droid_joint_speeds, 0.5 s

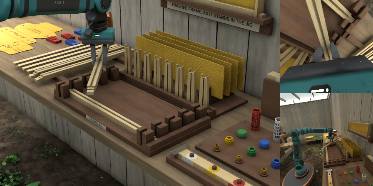R joints 6 7 94 0 79 -36, 722 -67 941, 1 1 -100, -50 87 0, 27. Base. Camera -499 -1036 1550, 76 50 -43, 54 -84 -2

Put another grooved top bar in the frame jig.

[0.35, -0.15, 0.18, -0.01, -0.03, -1.43, 1.00, 0.000, 0.000, 0.000]
